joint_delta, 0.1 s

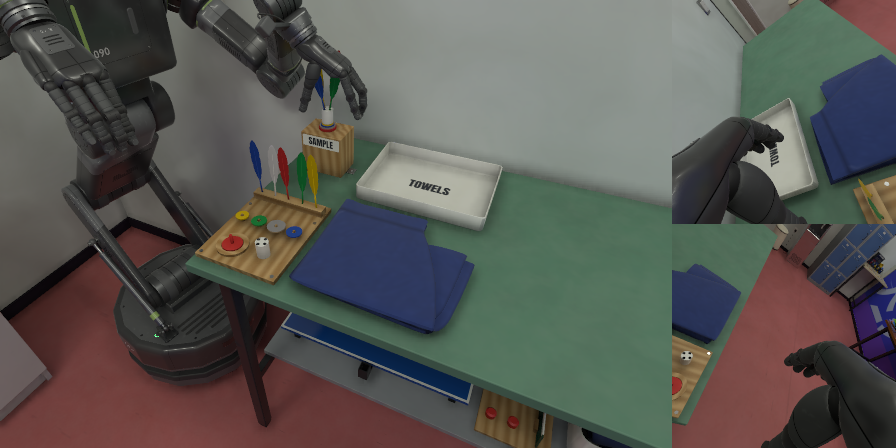R joints 85 56 -55 118 -111 98 -127, 456 -243 331, 0 0 -100, 100 0 0, 96, tips 15 -12 123, 21 106 124, 4 106 125, -13 107 122, -28 104 102. L joints 55 13 -28 101 10 -114 46, 551 154 234, 3 -5 -100, -93 -36 -1, 96, tips 15 12 123, 21 -106 124, 4 -106 125, -13 -107 122, -28 -104 102. Torso joints 312. Base. Camera 1053 -474 608, -47 60 -64, 79 61 -1

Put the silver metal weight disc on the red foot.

L596564332494626482741500
